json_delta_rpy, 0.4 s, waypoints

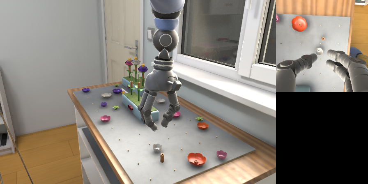R 620 -415 127, -9 -5 -99, -99 7 9, 24, tips 0 -24 177, 15 23 178, -15 22 178. Base. Camera 261 -943 469, 44 83 -35, 88 -47 0

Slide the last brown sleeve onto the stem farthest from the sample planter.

{"arm": {"position": {"x": -13.3, "y": -40.8, "z": -54.9}, "rotation": {"roll": -0.2, "pitch": -0.4, "yaw": 0.0}, "thumb": {"thumb_x": 0.0, "thumb_y": -0.1, "thumb_z": 0.0}, "index": {"index_x": 0.0, "index_y": 0.1, "index_z": -0.1}, "middle": {"middle_x": 0.0, "middle_y": -0.5, "middle_z": -0.3}}, "base": {"forward": 0.0, "left": 0.1, "turn_left": 0.0}}
